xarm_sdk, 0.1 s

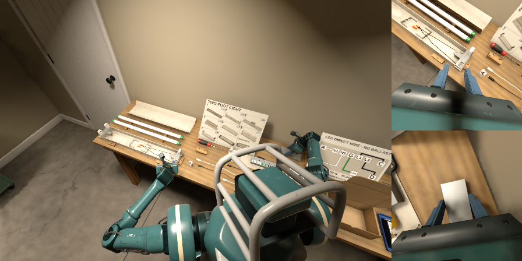R 522 -560 28, 22 25 -94, 74 -67 -1, 56. L 471 255 148, 74 -6 -67, -7 -100 1, 37. Base. Camera -70 192 1050, 64 -11 -76, -15 -99 1
right.set_servo_cartesian([522.5, -560.0, 28.1, -179.5, -19.7, 47.8])
right.set_gripper_position(432)
left.set_servo_cartesian([471.4, 255.1, 147.8, 178.9, -48.0, -3.3])
left.set_gripper_position(283)
base.move(0.0, 0.0, 0.0)

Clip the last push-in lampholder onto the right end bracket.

right.set_servo_cartesian([522.5, -560.0, 28.4, -179.5, -19.6, 47.8])
right.set_gripper_position(352)
base.move(0.0, 0.1, 0.0)
